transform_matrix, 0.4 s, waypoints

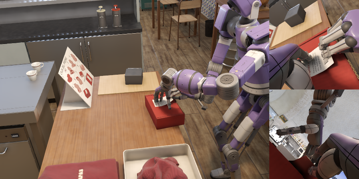R 470 55 924, 87 -26 -43, 47 12 88, 0, tips 15 40 124, 24 52 125, 7 52 124, -10 43 56. L 515 108 918, -2 17 -99, -31 94 16, 96, tips 15 12 123, 21 -106 124, 3 -110 124, -13 -107 122. Base. Camera 749 1327 1764, -5 -86 -52, -99 9 -6
right matrix: 0.174 0.468 0.867 0.470 0.959 0.120 -0.257 0.055 -0.224 0.876 -0.427 0.924; gripper: 0.000; thumb: 0.015 0.040 0.124; index: 0.024 0.052 0.125; middle: 0.007 0.052 0.124; ring: -0.010 0.043 0.056
left matrix: -0.951 -0.308 -0.020 0.515 -0.307 0.937 0.166 0.108 -0.032 0.164 -0.986 0.918; gripper: 0.096; thumb: 0.015 0.012 0.123; index: 0.021 -0.106 0.124; middle: 0.003 -0.110 0.124; ring: -0.013 -0.107 0.122
base: 0.000 0.000 0.000

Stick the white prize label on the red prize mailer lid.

right matrix: 0.174 0.467 0.867 0.470 0.959 0.121 -0.257 0.055 -0.225 0.876 -0.427 0.924; thumb: 0.015 0.039 0.124; index: 0.024 0.053 0.125; middle: 0.007 0.053 0.124; ring: -0.010 0.042 0.056
left matrix: -0.952 -0.305 -0.030 0.512 -0.306 0.936 0.175 0.114 -0.025 0.176 -0.984 0.913; middle: 0.005 -0.106 0.126
